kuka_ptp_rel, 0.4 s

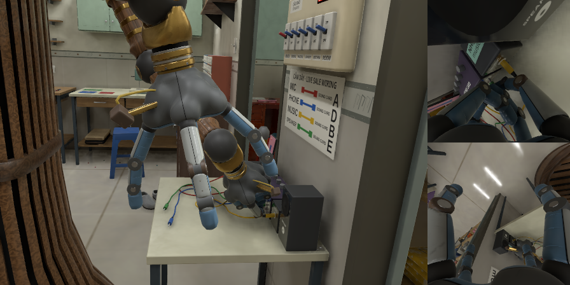R joints 107 76 -127 133 43 -63 -50, 398 -458 1048, 25 0 -97, 1 100 0, 195, tips 0 -110 179, 109 0 179, 0 109 179, -109 0 179. L joints -17 26 -57 57 -16 -83 155, 602 -86 816, 51 38 -78, 0 -90 -44, 2, tips 0 -4 163, -26 0 110, 0 -25 167, 15 0 140. Torso joints 613. Base. Camera 356 -945 1248, 11 96 -26, 99 -10 4

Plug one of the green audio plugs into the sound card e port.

R: PTP_REL {A1 0.12, A2 0.04, A3 -0.06, A4 0.14, A5 -0.10, A6 0.01, A7 0.02}
L: PTP_REL {A1 0.82, A2 -1.58, A3 -0.31, A4 2.33, A5 -1.21, A6 -1.19, A7 -0.07}
L: GRIP(0.0)
